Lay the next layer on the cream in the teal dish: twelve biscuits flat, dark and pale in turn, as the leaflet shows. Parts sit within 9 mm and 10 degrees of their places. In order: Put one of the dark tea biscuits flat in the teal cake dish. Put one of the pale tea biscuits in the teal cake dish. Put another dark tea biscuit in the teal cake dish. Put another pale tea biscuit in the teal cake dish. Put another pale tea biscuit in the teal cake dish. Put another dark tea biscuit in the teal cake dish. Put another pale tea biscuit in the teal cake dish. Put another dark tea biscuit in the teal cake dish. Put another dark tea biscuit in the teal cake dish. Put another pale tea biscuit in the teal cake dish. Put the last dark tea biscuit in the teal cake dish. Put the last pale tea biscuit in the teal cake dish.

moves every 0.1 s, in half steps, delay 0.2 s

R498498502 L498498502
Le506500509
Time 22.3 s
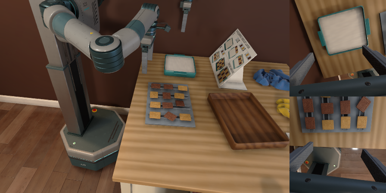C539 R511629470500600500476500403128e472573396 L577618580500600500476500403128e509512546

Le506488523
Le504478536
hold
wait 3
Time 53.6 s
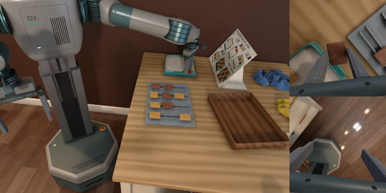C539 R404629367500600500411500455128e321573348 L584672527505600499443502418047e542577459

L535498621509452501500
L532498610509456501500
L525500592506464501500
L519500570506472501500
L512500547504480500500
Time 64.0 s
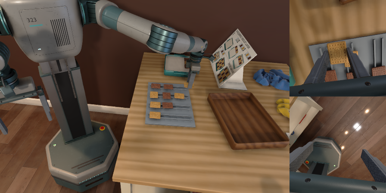C539 R403629367500600500411500455128e322574348 L579672490500600504489504401047e521574430

L534496646
L532496645
L532496645504502498500
L532498645504502498500
L531498640
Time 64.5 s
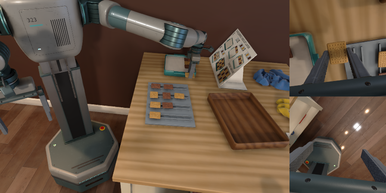C539 R404629367500600500411500455128e322574348 L586672518500600506488506401047e536578448

L528498629504502498500
L524500605
L517502580
L510502553
hold
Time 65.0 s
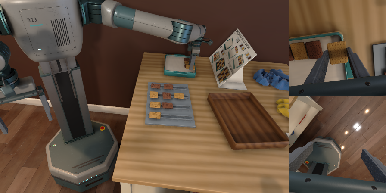C539 R404629367500600500411500455128e322574348 L592673542501600508486508401047e546581468

hold
hold
hold
L496508502
L496520502
L496534502
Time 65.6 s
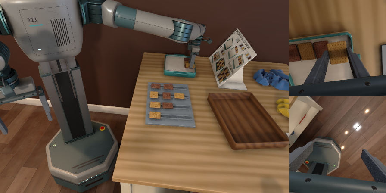C539 R404629367500600500411500455128e321574348 L593673547501600509486509401047e548582474

L497540501
L497538501
L497532501
L495524501
L496516500500502500500
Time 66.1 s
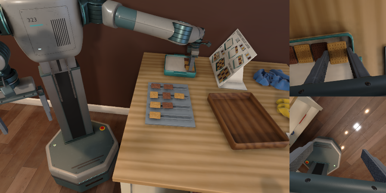C539 R404629367500600500411500455128e322574348 L593679547501600509486509401047e548585475

hold
L498502499
L497500501500500500500
hold
hold
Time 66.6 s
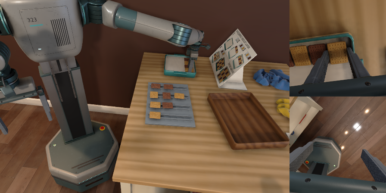C539 R404629367500600500411500455128e322574348 L593683547501600509485509401047e548587475

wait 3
L498496499
hold
hold
L497496501500500500510
L497496501500500500504
L497490498
L498478496
L493460489
